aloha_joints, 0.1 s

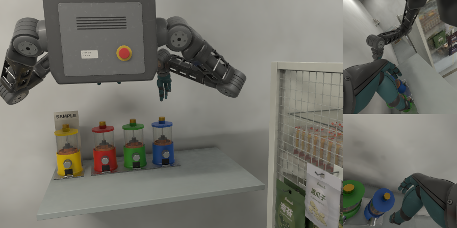R joints 24 50 -34 132 24 -95 64, 466 -232 369, 1 1 -100, 96 -27 0, 70, tips 15 4 125, 24 89 126, 6 89 125, -10 40 66. L joints 44 33 -44 140 72 -90 3, 302 18 473, 0 -1 -100, -14 99 -1, 71, tips 15 -4 125, 24 -89 126, 6 -89 125, -10 -40 66. Torso joints 576. Base. Camera -1067 -79 572, 97 -12 -19, -13 -99 -3
[0.770, 0.575, -0.776, 2.444, 1.250, -1.570, 0.054, 0.73, 0.015, -0.004, 0.125, 0.024, -0.089, 0.126, 0.006, -0.089, 0.125, -0.010, -0.040, 0.066, 0.411, 0.874, -0.599, 2.303, 0.421, -1.659, 1.119, 0.73, 0.015, 0.004, 0.125, 0.024, 0.089, 0.126, 0.006, 0.089, 0.125, -0.010, 0.040, 0.066, 0.576, 0.000, 0.000, 0.000]

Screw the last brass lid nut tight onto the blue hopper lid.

done
